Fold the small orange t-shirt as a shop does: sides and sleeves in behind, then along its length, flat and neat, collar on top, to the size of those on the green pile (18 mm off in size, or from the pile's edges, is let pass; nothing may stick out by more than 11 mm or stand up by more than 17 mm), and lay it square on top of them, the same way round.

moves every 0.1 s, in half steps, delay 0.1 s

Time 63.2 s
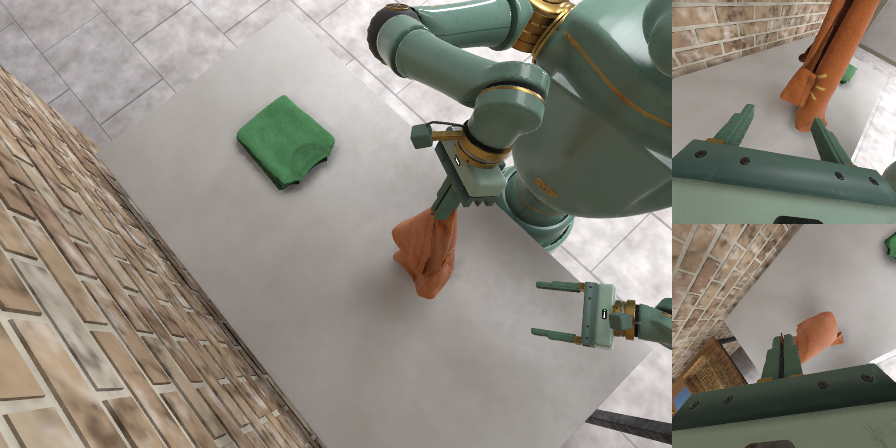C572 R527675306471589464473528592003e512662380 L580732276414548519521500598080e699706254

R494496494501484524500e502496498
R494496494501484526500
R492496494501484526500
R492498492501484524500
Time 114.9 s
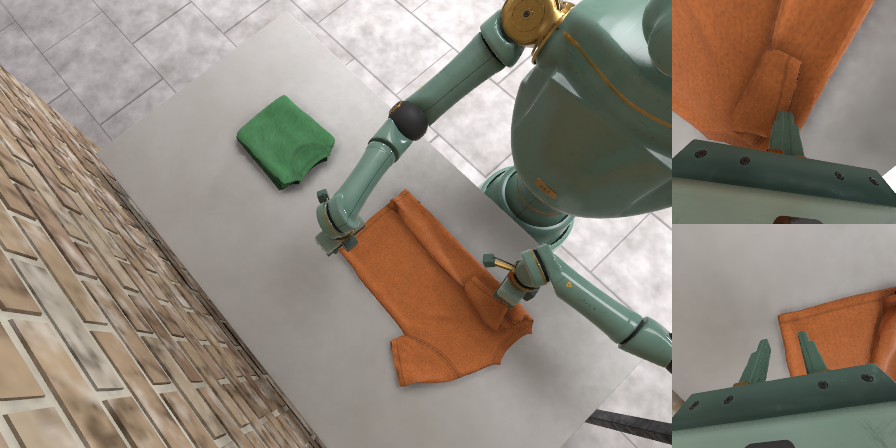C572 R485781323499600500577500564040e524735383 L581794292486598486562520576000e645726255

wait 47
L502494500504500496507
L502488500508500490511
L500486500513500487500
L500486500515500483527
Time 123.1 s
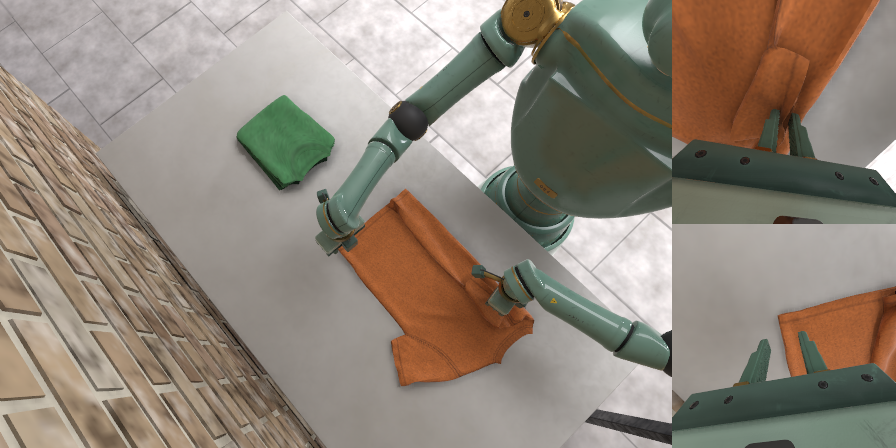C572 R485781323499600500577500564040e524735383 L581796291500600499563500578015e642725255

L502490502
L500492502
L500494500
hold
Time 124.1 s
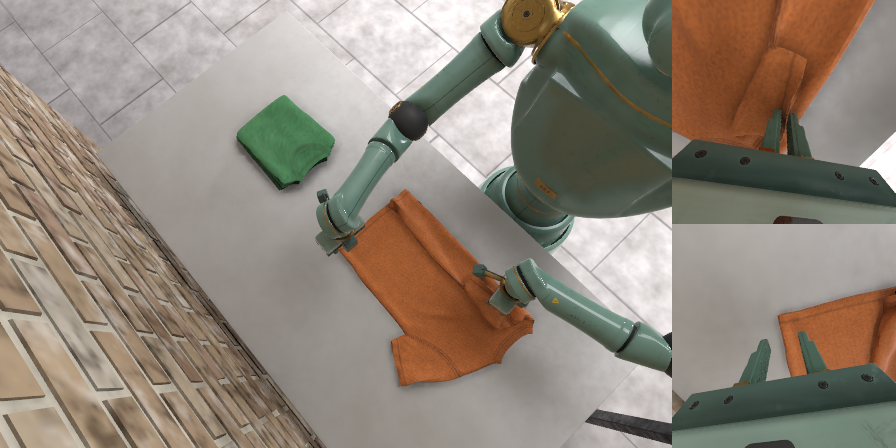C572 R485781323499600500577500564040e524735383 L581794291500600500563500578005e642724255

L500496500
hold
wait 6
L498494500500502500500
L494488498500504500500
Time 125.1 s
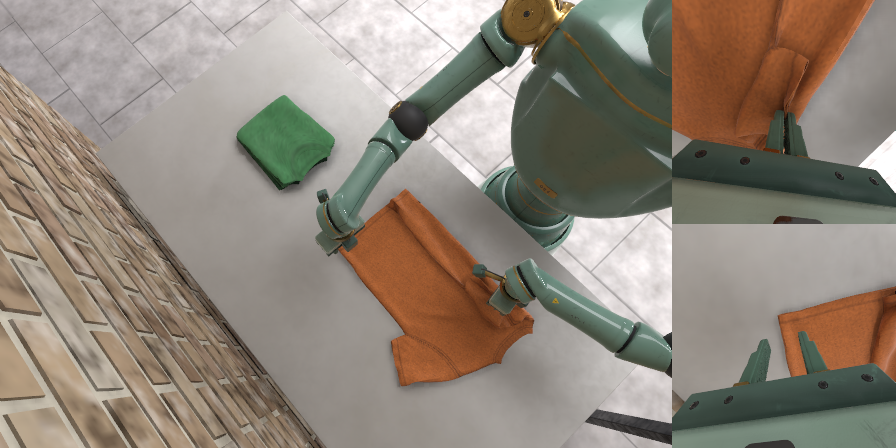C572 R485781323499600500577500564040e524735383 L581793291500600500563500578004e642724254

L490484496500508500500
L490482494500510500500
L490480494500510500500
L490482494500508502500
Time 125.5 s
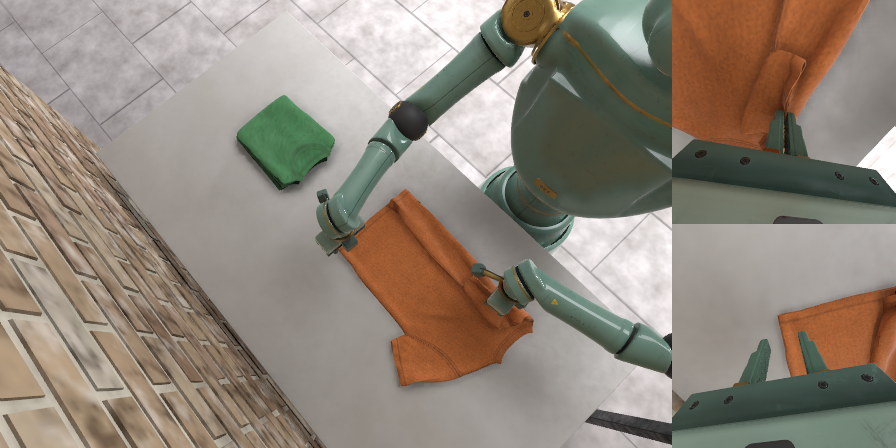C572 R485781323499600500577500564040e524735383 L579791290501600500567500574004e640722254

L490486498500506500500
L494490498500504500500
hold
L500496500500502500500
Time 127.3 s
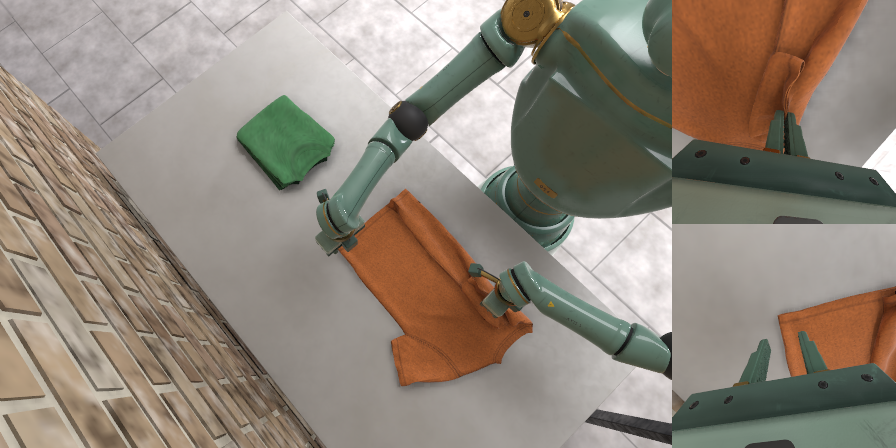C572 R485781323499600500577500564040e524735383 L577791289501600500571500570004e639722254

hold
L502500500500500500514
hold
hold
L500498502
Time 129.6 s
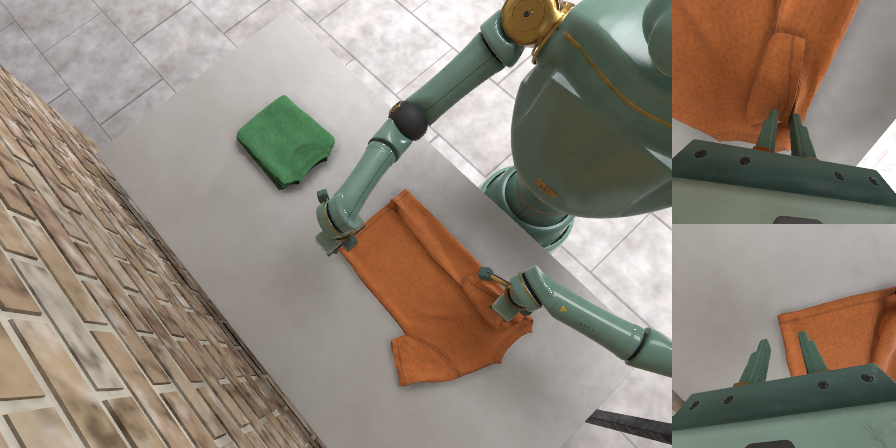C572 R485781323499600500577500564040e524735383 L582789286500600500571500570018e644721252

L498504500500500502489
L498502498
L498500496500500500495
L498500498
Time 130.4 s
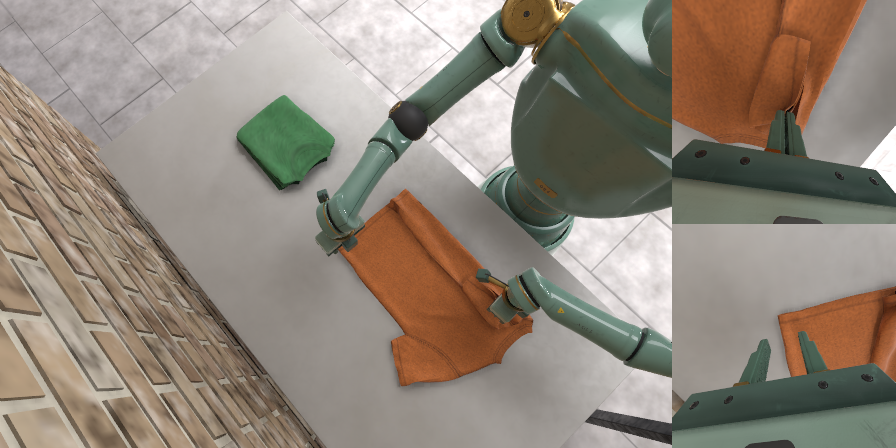C572 R485781323499600500577500564040e524735383 L581790286500600500571500571002e644721252

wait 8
L496496498500502500500
L492492496500506498500
L488488492502508498500
L488484492502510498500
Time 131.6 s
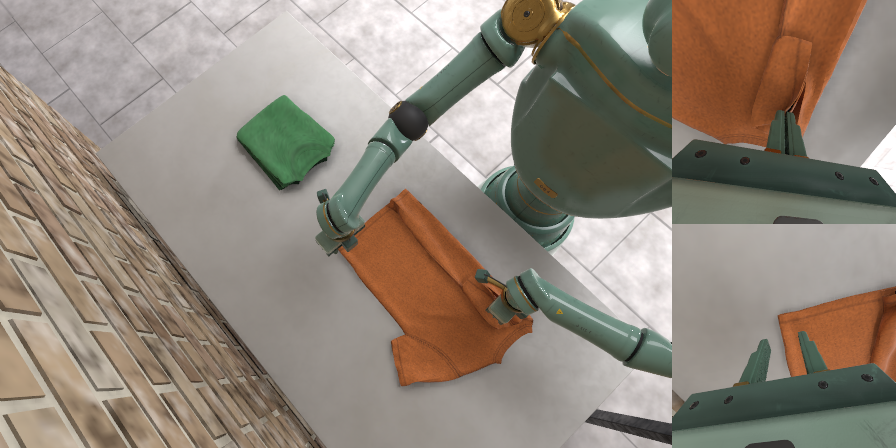C572 R485781323499600500577500564040e524735383 L580789285501600500573499569002e643721252

L486484489502512498500
L484484489502512498500
L486484491502510498500
L488486492502510498500
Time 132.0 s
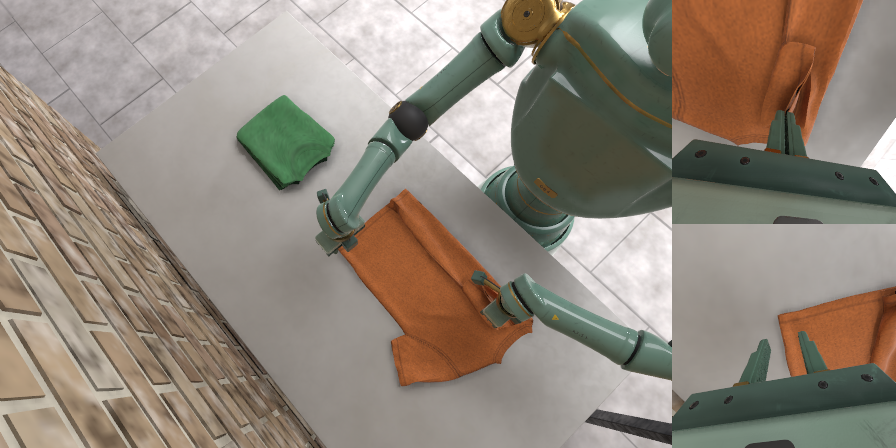C572 R485781323499600500577500564040e524735383 L577786283503600502578497563002e641719252

L490490492502508498500
L492492494
L496496498500502500500
L500498500500502500500
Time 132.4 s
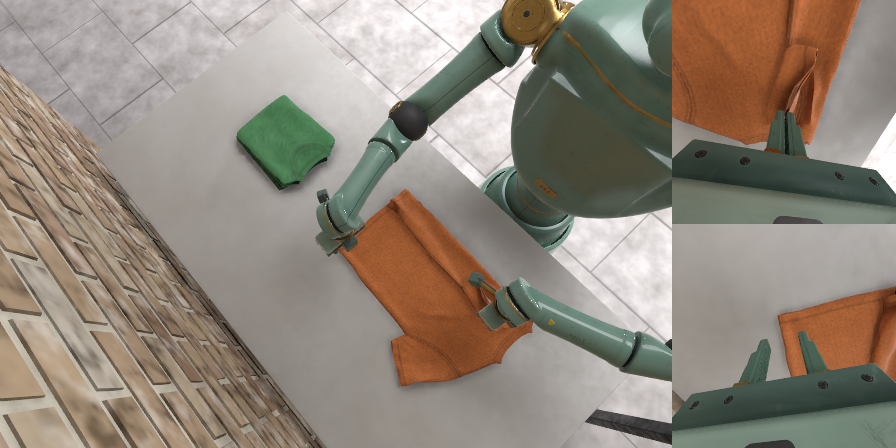C572 R485781323499600500577500564040e524735383 L575784281504600503580495559002e639717252

hold
hold
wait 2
L496490498502504500500
L490482494504506502500
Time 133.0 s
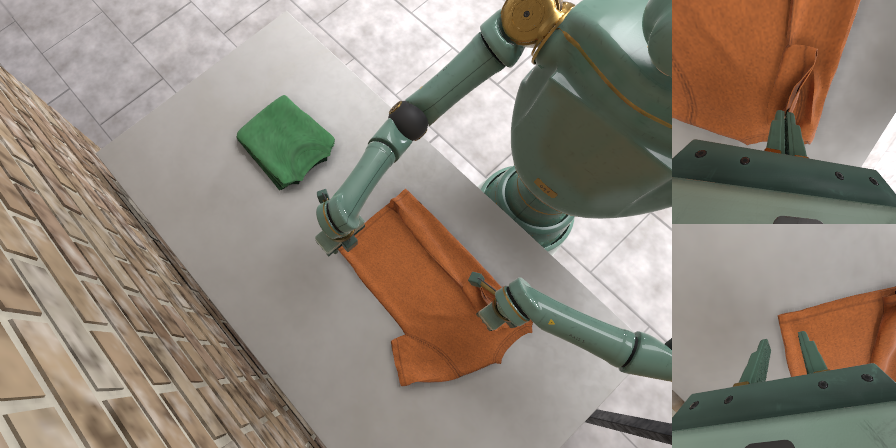C572 R485781323499600500577500564040e524735383 L575784281504600503581495558002e639717252

L485474487506510502500
L481474483508512502500
L477482481508514502500
L475492481508516502500
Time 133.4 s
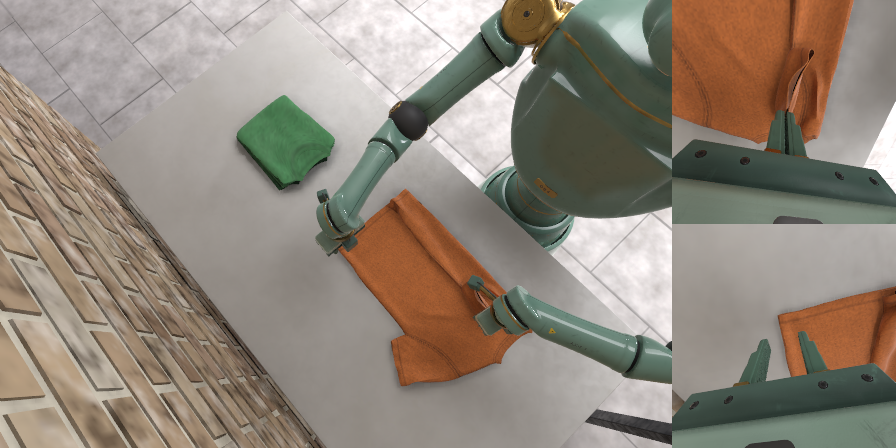C572 R485781323499600500577500564040e524735383 L571779278503600508585493552002e638715251

L473502481510516502500
L471508479510516502500
L471512477510516502500
L473514479510516502500
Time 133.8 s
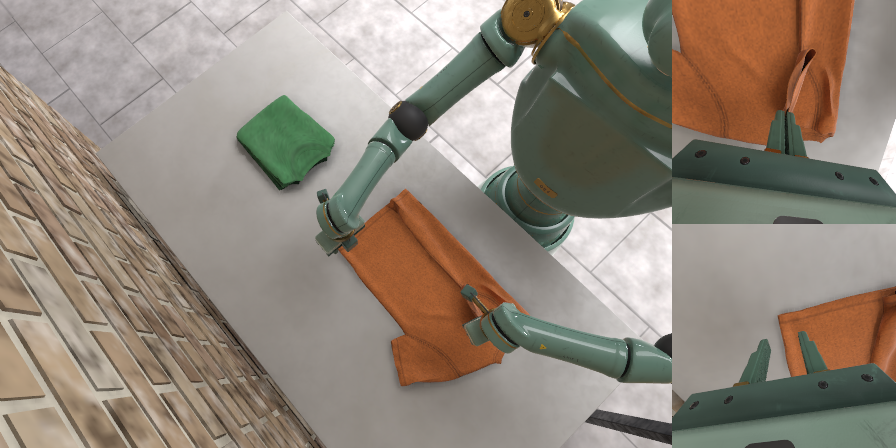C572 R485781323499600500577500564040e524735383 L565780274503599515591491541002e635716253

L475516481510516504500
L477520485510514504500
L479524487510512504500
L481526487508510504500
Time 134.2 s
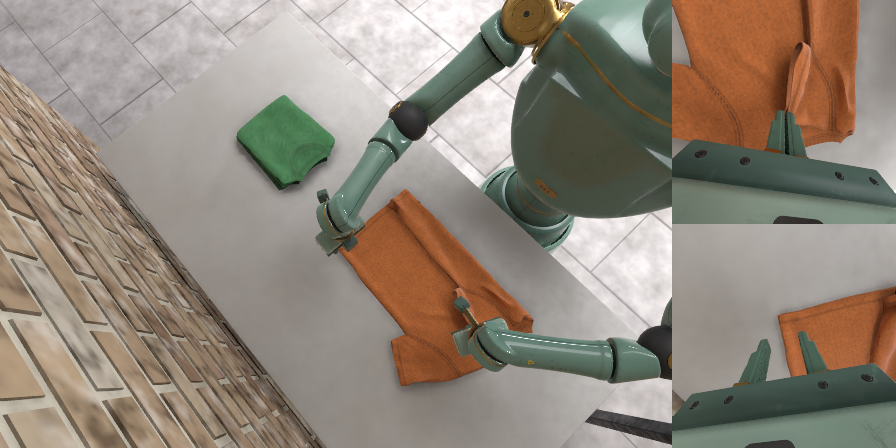C572 R485781323499600500577500564040e524735383 L560784270503597522595490530002e630719256

L482528489508510504500
L486526491508510504500
L490522494506508504500
L494516498504504502500
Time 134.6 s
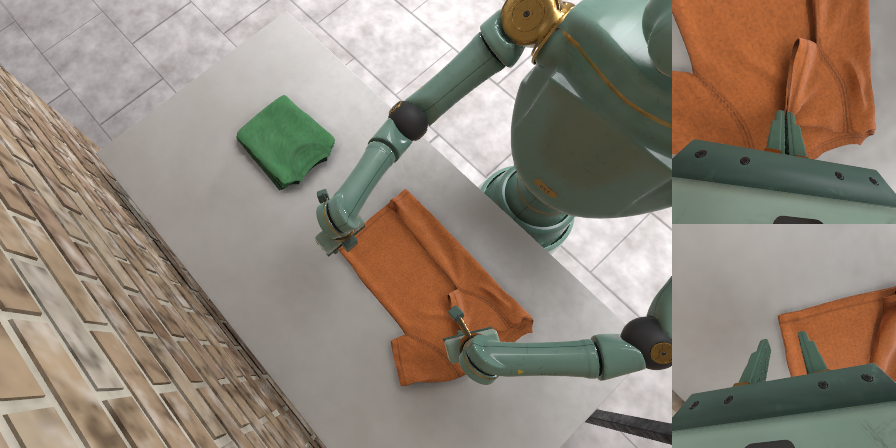C572 R485781323499600500577500564040e524735383 L557790268503596529597490522002e626722260

L498510500
hold
hold
hold
L500500500
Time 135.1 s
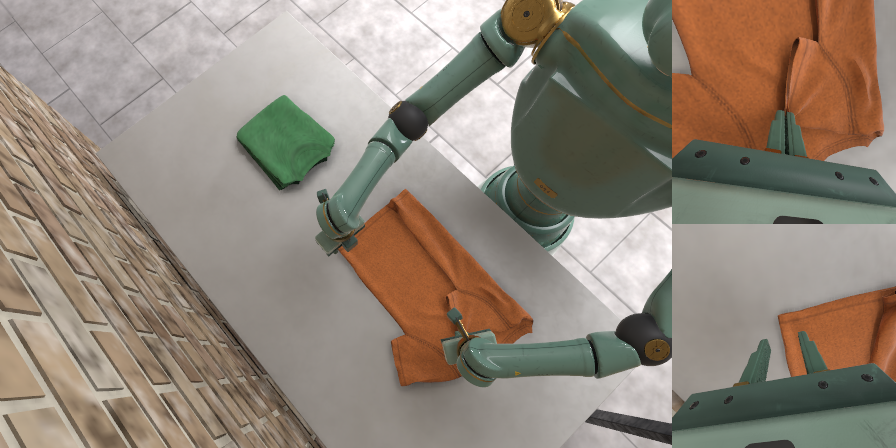C572 R485781323499600500577500564040e524735383 L556792268503595530597491521002e625723262

L498504500
L498506500
L498506500
L498506500
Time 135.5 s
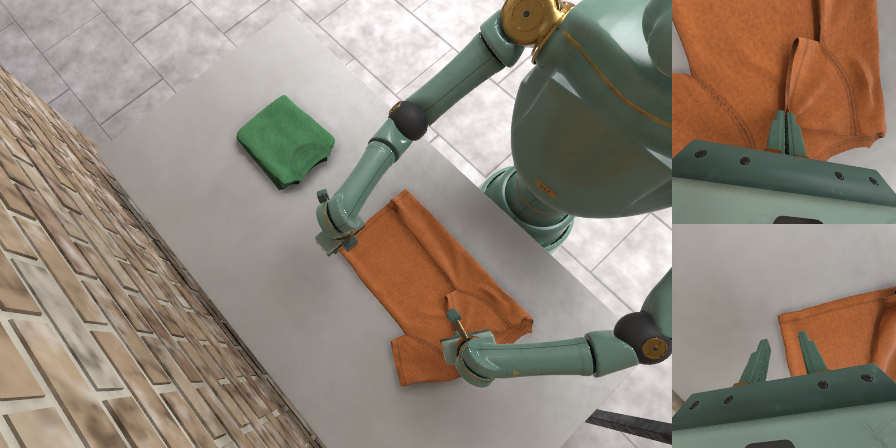C572 R485781323499600500577500564040e524735383 L556793267503595530597491521002e624723263

L498506500
hold
hold
hold
hold
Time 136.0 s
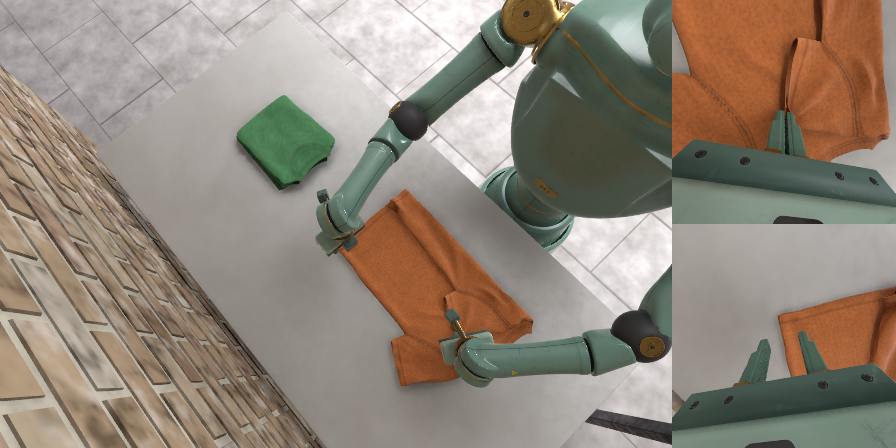C572 R485781323499600500577500564040e524735383 L556794267503595530597491521002e623724263

L502500502500502500516
hold
hold
L500498500
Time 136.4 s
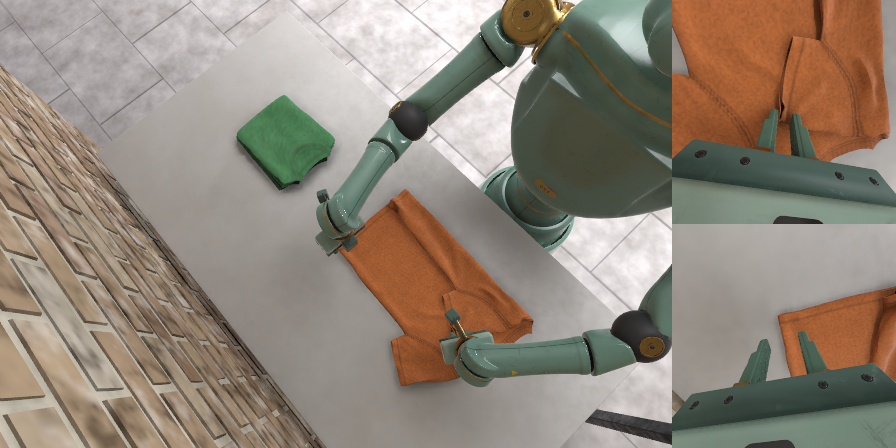C572 R485781323499600500577500564040e524735383 L556794268503595530597491521018e623724263

hold
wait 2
L490490492500500502504
L481482483500498502508
L477470481498486504500
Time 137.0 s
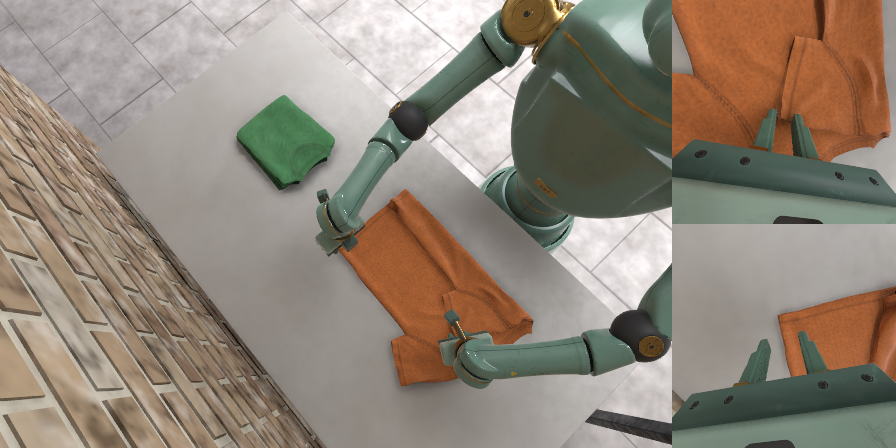C572 R485781323499600500577500564040e524735383 L554793266502595530597491521026e623723264

L481466481494474506503
L485460481492468510500
L489460482492468510504
L493464484494468510500
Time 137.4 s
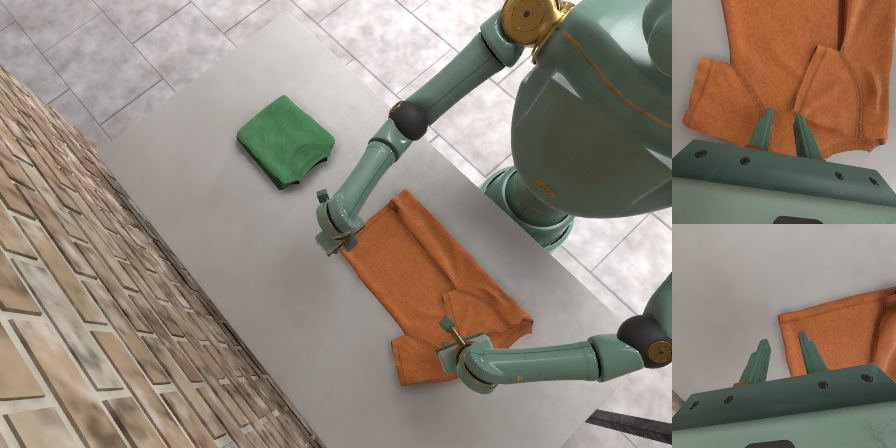C572 R485781323499600500577500564040e524735383 L550786262493597525592497538033e624720261

L495470484494468510503
L493478484494468510500
L491484484494468510500
L489492484500470510500
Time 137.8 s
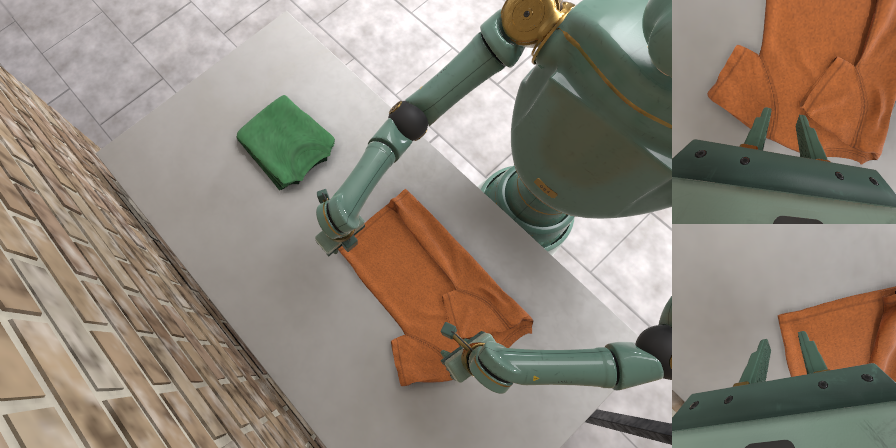C572 R485781323499600500577500564040e524735383 L548780259481597517581506559036e630718256

L489496484505470512500
L487498483507470514500
L487498485507470516500
L487498483507470514500
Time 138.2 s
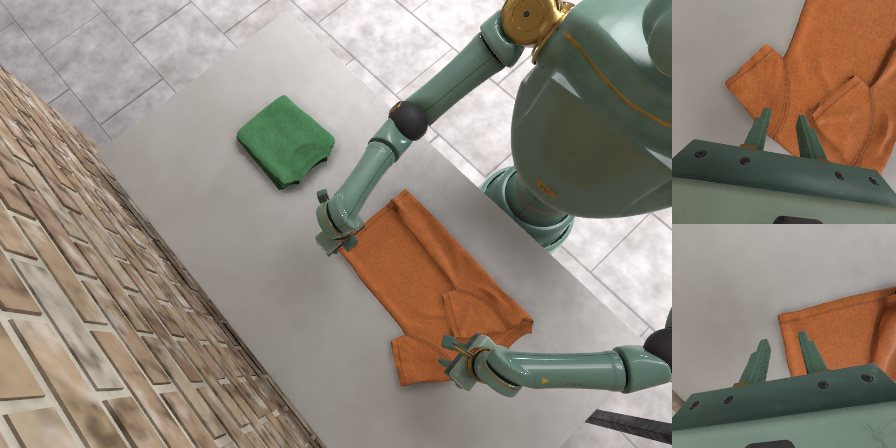C572 R485781323499600500577500564040e524735383 L546779255469594514565510575036e634719255

L487500483507470514503
L485500483507470514500
L485500483507470516500
L487500481509470516500
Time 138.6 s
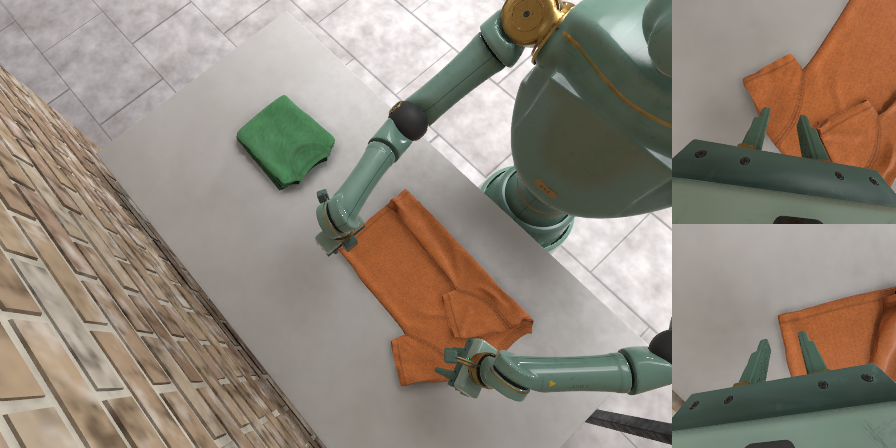C572 R485781323499600500577500564040e524735383 L543779251457590511546511588039e637722255

L487500481509470514500
L485504481507470514500
L485504481507468514500
L485504481507468514500
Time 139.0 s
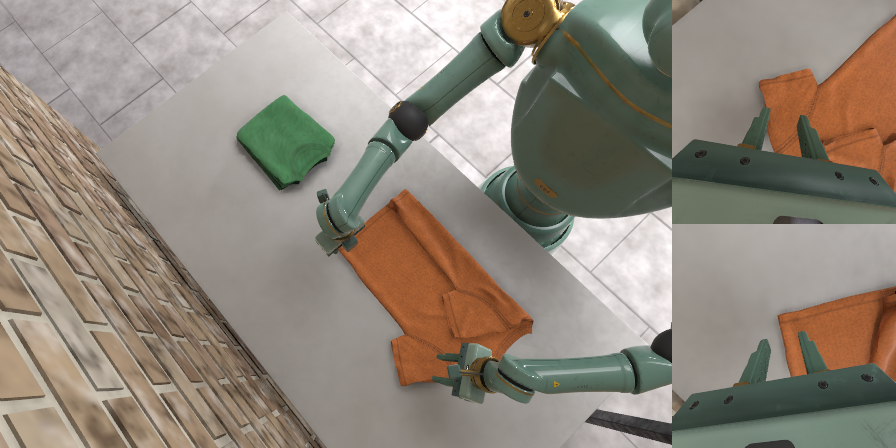C572 R485781323499600500577500564040e524735383 L539780247446584506525509596039e640724255

L485506481507470514500
L485508481507470516500
L485510481507470514500
L487510483505472514500
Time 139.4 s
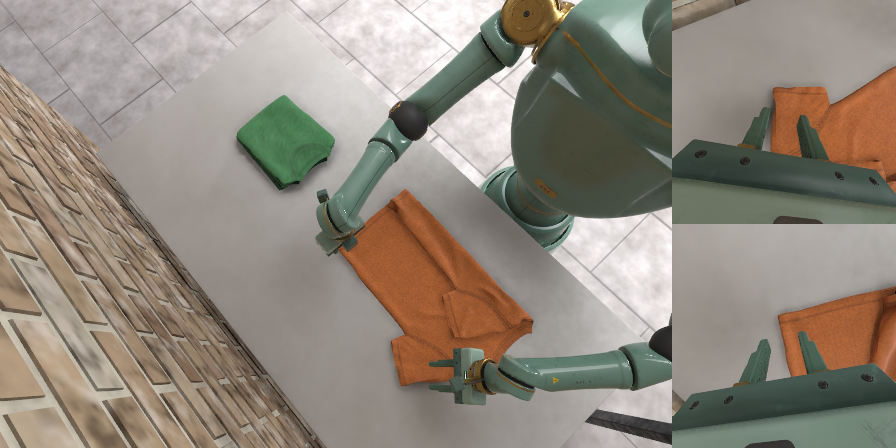C572 R485781323499600500577500564040e524735383 L536782243437578497501505600039e641728257

L487512483505476512500
L491510486504480510500
L494506490504486506500
L496502498502492504500
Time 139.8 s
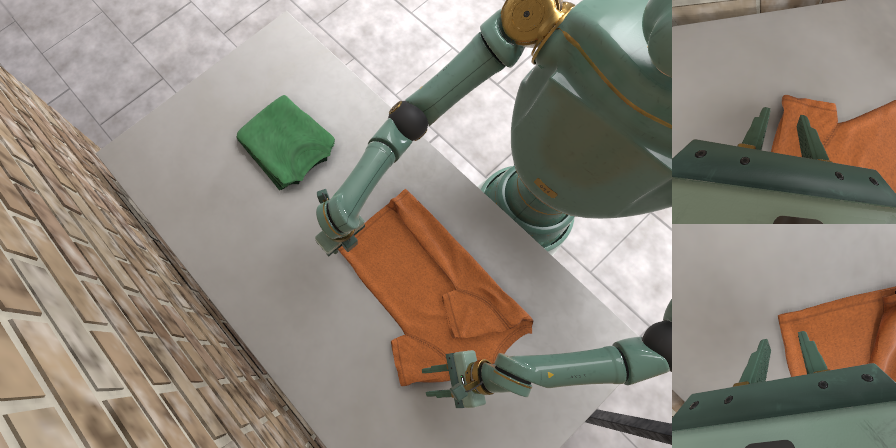C572 R485781323499600500577500564040e524735383 L534784240432573489485501599039e641731260

hold
hold
hold
R498508500 L494504500500502500500
R494520498 L486508499500504500500
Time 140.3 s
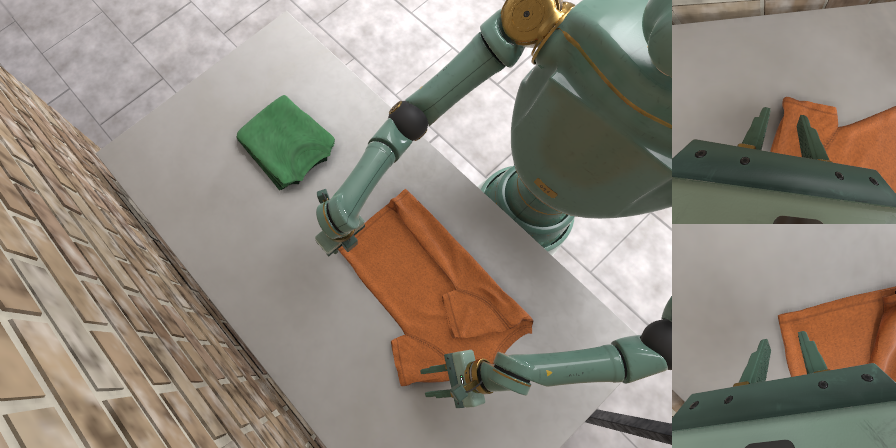C572 R485781323499600500577500564040e524735383 L533784240432572488483500599039e641732260

R490530498 L478516499500506500500
R488536497 L476520499498508500500
R492542500498502500500 L480524501498508500500
R496542500 L486526501500506500500
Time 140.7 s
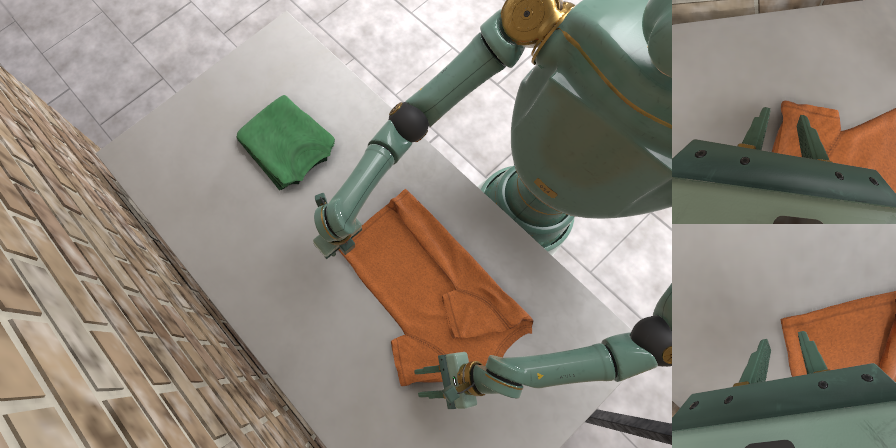C572 R483786322500600500577500564040e524735381 L529788239431572491487500599039e635732262

R500538502500500500500 L492528500
R500534500 L496528498
R500528500 L498524500
R500518500 L500518500
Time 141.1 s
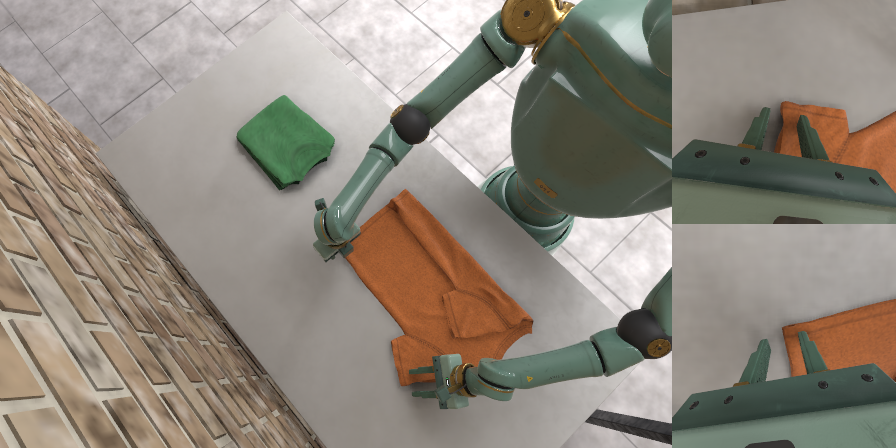C572 R482795322500600500577500564040e525735380 L527794239431572493490500599039e630733265

R502508500
hold
hold
hold
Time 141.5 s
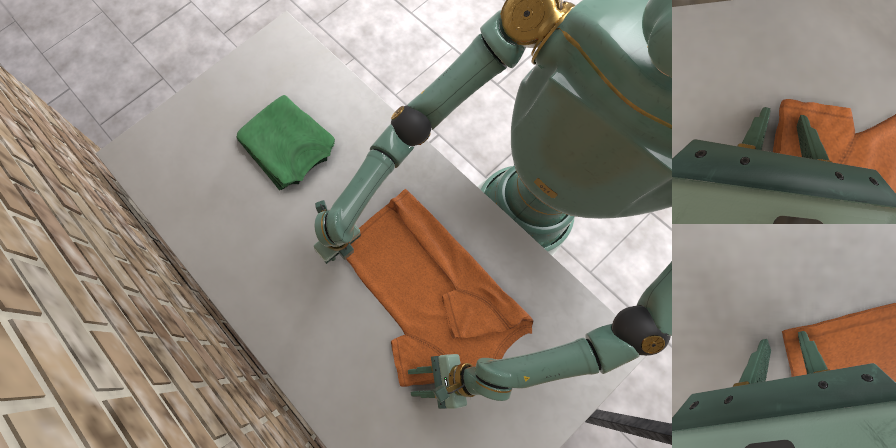C572 R482798322500600500577500564040e526735380 L527796239431572493490500599039e629733267

hold
R500500502 L502502500
R500502500 L504502500
R500502500 L504502502
R500502500 L506502502
L506504502
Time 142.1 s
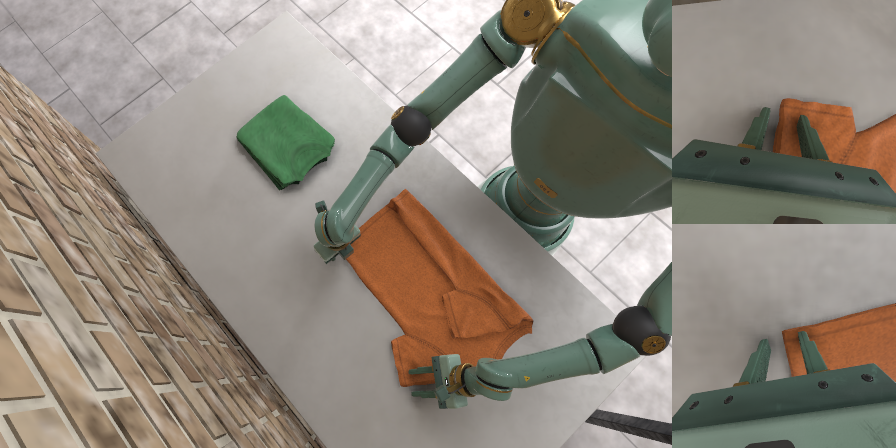C572 R482798322500600500577500564040e526735379 L527796239431572493490500599039e630734267

R502502500
L504504500
hold
hold
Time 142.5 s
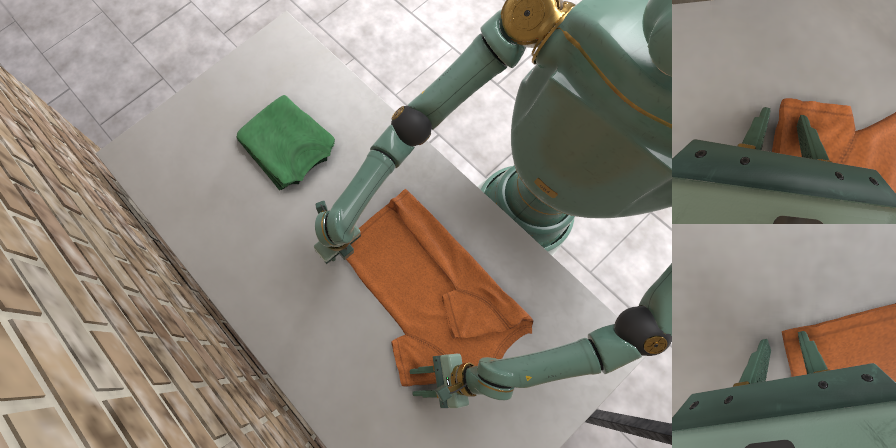C572 R482798322500600500577500564040e526735379 L528796240431572493489500599039e630734266

hold
R502502502500500500496 L500504502498500498497
R504502504500500500491 L500504506
R504500504 L500504506500502500493
R504502504500500500496 L500504506500502500491
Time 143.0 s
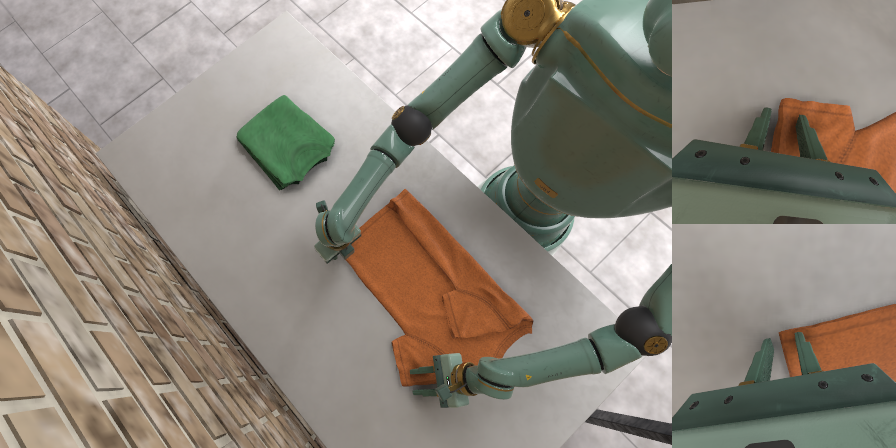C572 R483798323500600500577500564031e526736380 L528796240431572492489500599036e631734266

R504502504 L502504506
R504500504500500500495 L500504506500500498493
R504502504 L500504508e498496496
R504502504500500500494 L500504508498500498497
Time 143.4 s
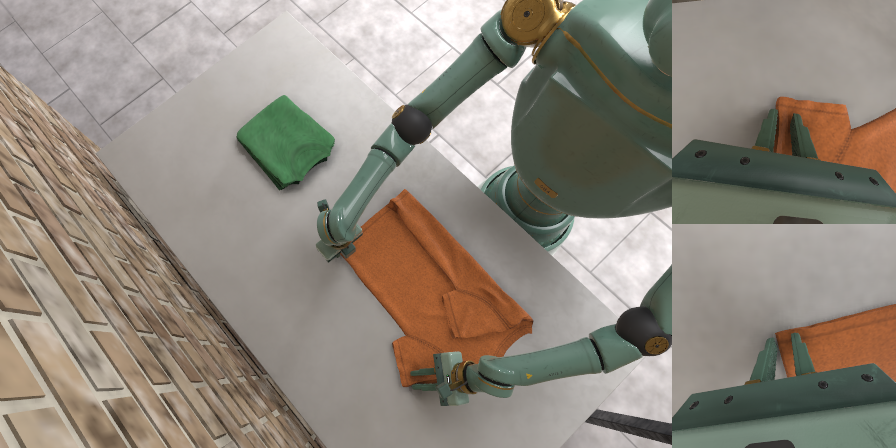C572 R484798323500600500577500564022e526737381 L528796241431572493490500599020e631734266

R504502506
R504502506500500500496 L500504506500500500495
L500504508
R504502504 L500504506
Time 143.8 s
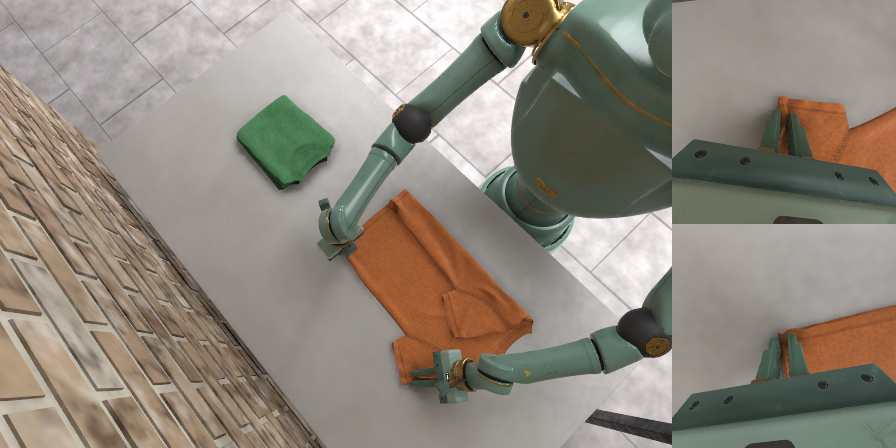C572 R484798324500600500577500564012e526738382 L528796242431572493490500599011e631734266

hold
L500504504
hold
hold
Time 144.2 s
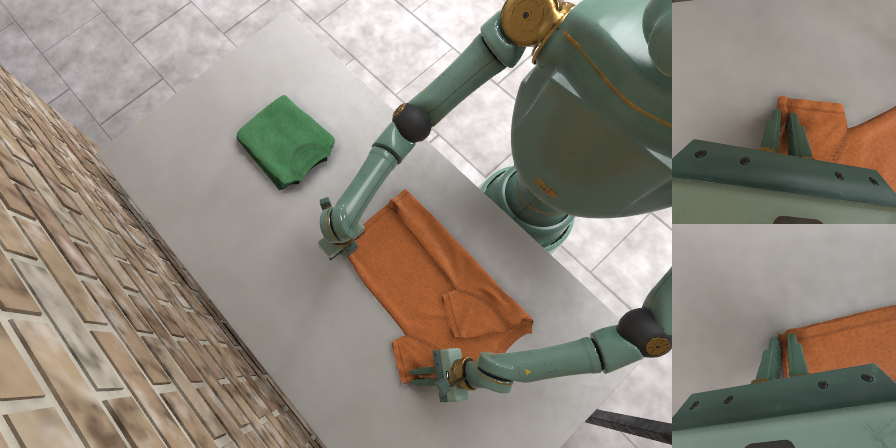C572 R485798325500600500577500564012e527738383 L528796243431572493490500599011e632734266

R500502502500500500494 L500504502500500498494
R500502502500500500494 L500504502500500498494
hold
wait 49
R500496500498500502500 L502492502500506502500
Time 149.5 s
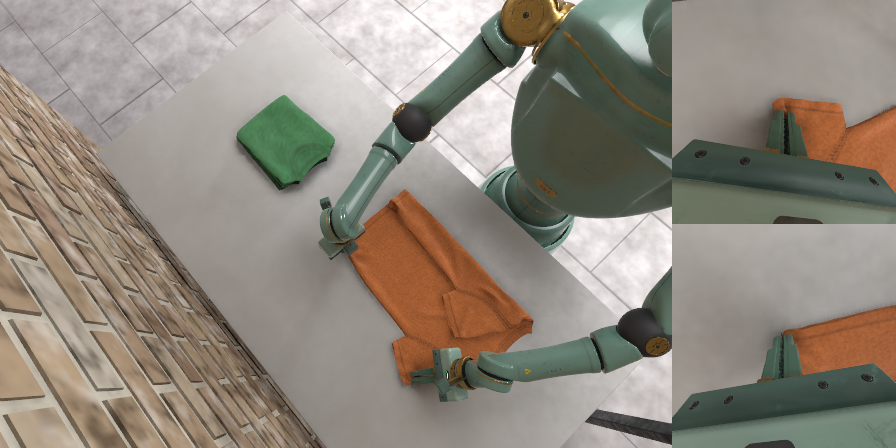C572 R485798325500600500577500564003e527738383 L528796243431572493490500599003e632734266

R502492502496500504500 L504480504500512504500
R502486502494500506495 L506462506500520508500
R504482504494500506500 L510452510501526512500
R504482504494500506500 L514452511501528512500
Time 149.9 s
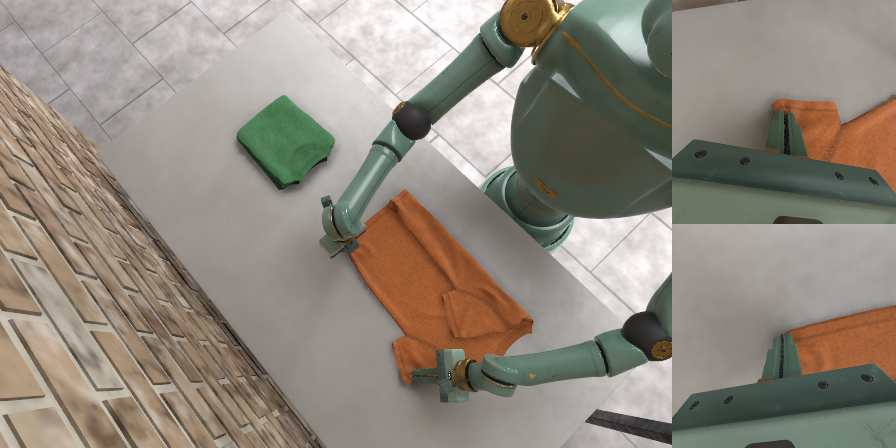C572 R485797325497600498577503564002e527740386 L528793244429570498498500600003e634733264

R506484504494500506500 L516456511501528512500
R506484504494500508500 L515456513501528512500
R508486506494500508500 L519458517502528510500
R510486508492500508500 L521460519504528510500
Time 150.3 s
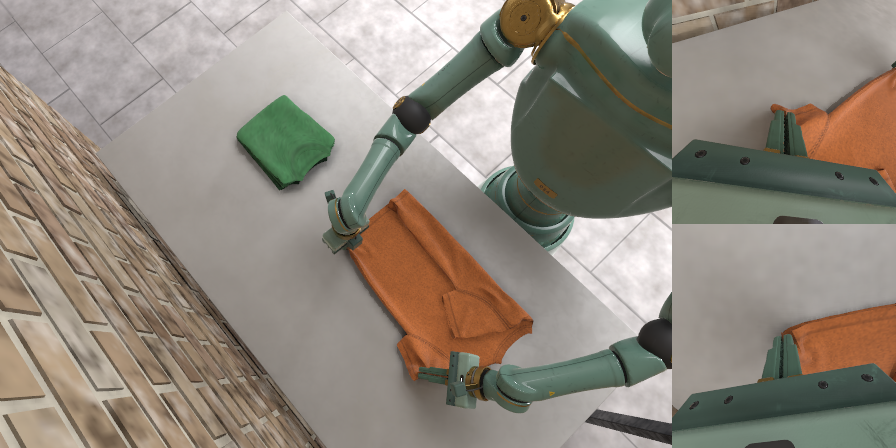C572 R486793326493599493576510564002e527742391 L531783246424563514518500598003e640732260

R510486508492500508500 L523462521504530510500
R508488508494500506500 L527466521504530510500
R510490506494500506500 L529468523504528510500
R512492508494500508500 L529474525504528508500
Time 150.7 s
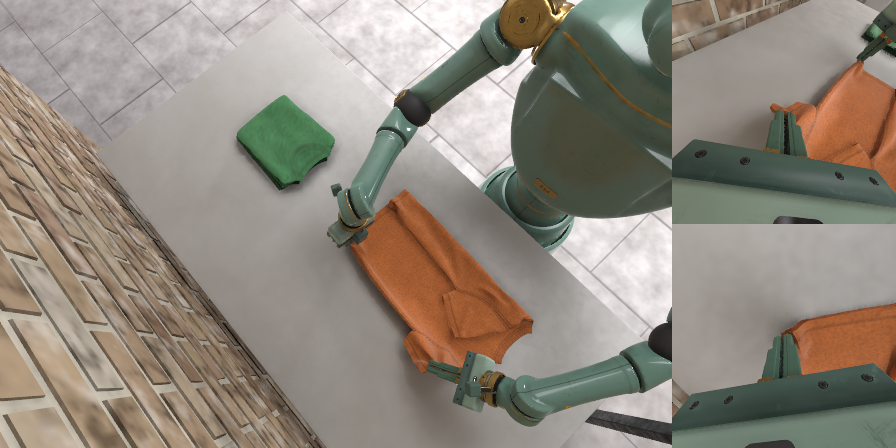C572 R488790327487598488576518563002e528745397 L536775250424558530537500593003e644732259

R512490510492500508500 L529478525504530504500
R512492510492500508500 L531480527504530502500
R510494510494500508500 L533480527504530502500
R512494508494500508500 L535484529504530504500
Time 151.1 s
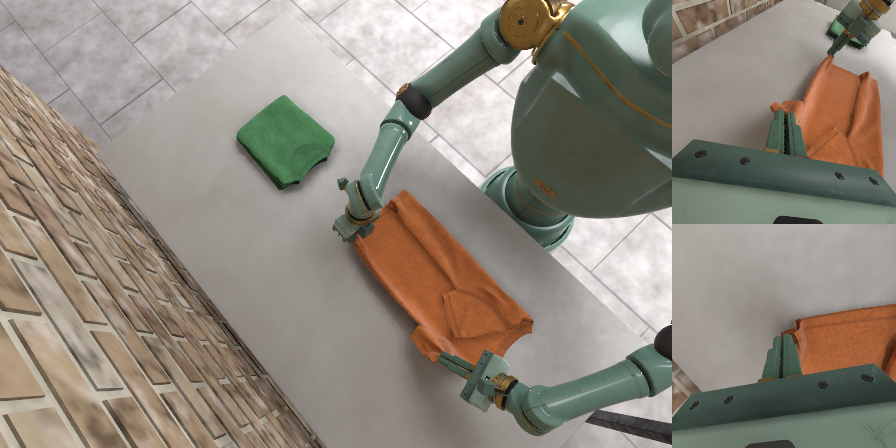C572 R490789329482597483575525562002e530747403 L542770255430554547555500583003e646732258

R514494509492500508500 L535486529502530504500
R512496510492500508500 L535492531502530502500
R512498510494500508500 L535494531502532500500
R512500510494500508500 L535500529500532498500
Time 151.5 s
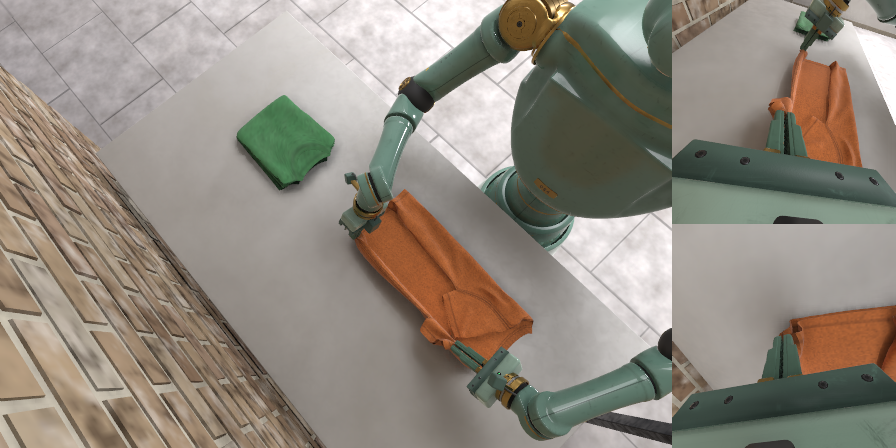C572 R492788331476594478573533560002e532749409 L549767261440551561572501570003e647731257

R512500510492500508500 L535504529498530498500
R512502510492500508500 L535508531496530498500
R512502508494500508500 L535508529496530498500e490490496
R512502508494500508500 L533510527498530496500
